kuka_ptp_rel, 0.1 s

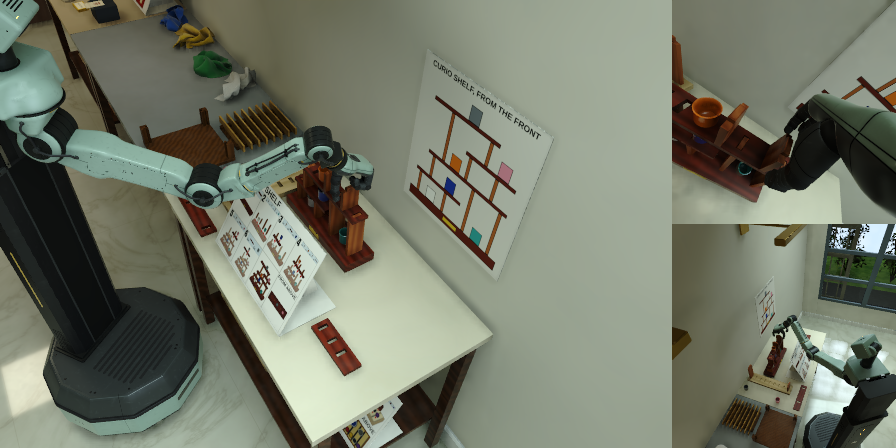R joints -20 64 62 20 -94 -28, 773 348 1040, -1 0 -100, 57 82 0, 51, tips 19 8 149, 19 104 150, 8 52 86, -13 50 75. Torso joints 535. Base. Camera 1157 -763 2111, -25 65 -72, 92 39 4

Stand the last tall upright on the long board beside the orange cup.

PTP_REL {A1 -0.01, A2 0.24, A3 -0.04, A4 0.00, A5 -0.18, A6 0.07}
GRIP(51.3)
